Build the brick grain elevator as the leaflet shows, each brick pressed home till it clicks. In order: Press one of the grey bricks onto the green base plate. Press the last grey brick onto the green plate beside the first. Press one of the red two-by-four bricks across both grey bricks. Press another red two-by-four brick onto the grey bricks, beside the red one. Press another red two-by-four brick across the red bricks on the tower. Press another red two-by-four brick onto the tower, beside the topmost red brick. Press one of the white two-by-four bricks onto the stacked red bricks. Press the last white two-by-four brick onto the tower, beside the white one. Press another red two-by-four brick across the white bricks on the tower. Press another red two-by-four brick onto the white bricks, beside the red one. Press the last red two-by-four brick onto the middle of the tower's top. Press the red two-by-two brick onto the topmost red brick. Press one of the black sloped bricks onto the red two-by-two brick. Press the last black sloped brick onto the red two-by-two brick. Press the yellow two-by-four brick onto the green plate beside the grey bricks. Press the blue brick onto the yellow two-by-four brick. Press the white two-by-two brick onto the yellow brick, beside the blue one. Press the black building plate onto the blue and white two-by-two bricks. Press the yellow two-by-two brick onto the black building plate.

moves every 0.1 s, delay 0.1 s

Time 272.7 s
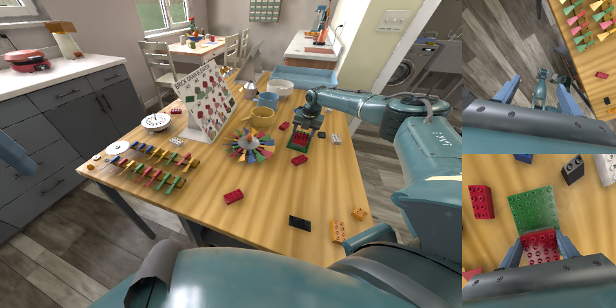C543 R587612402508599515587500451063e595541322 L416543287500600500590500544073e378502224 E480544

R500501500
R501501500
hold
R501502500
R500508500
R501514501499500500500
R501516501
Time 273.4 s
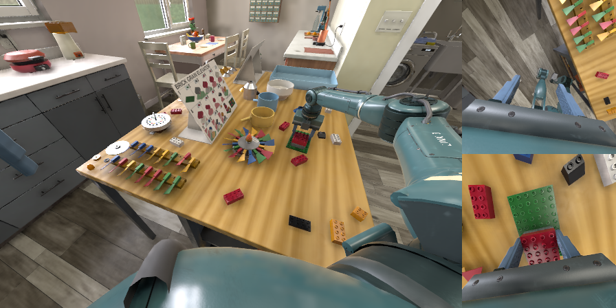C543 R587612403508598515587501451063e595542323 L416543287500600501590500544073e378502225 E480544

R501518501
hold
hold
hold
hold
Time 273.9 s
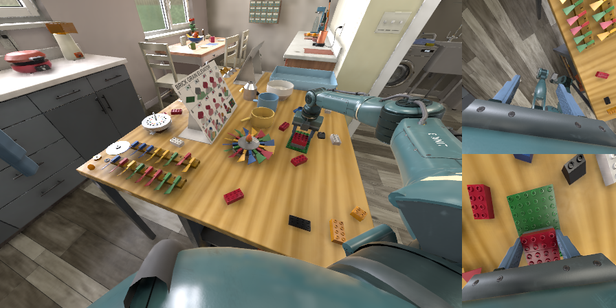C543 R587613403508599515587501451063e594543324 L416543287500600501590500544073e378502225 E480544

hold
R501508500499500500500
R500501500500500500510
R500500500
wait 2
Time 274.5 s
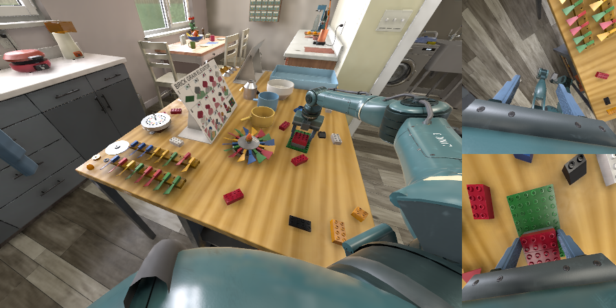C544 R587613402508598515587501451073e595542322 L416543287500600500590500544073e378502224 E480544

R500498500
R499489499500501500500
R498479495500503500483
R495474485500508500500
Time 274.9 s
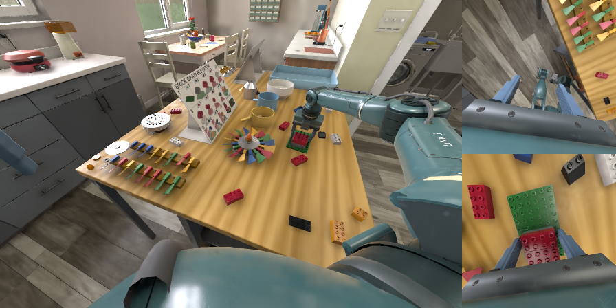C543 R587611402508599515587501450073e596541322 L416543287500600500590500544073e378502224 E480544

R492476476500512500500e522484486
R490483470500515500500e520486484
R489492467500517500500
R489499466499518500500
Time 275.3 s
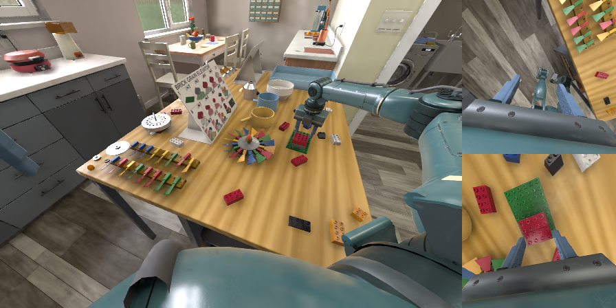C543 R584602393510598514578501437056e604536316 L416544287500600500590500544073e378502224 E480544

R489502466499518500500
R489506467499517500500
R490509470500516500500
R492511476499513500500
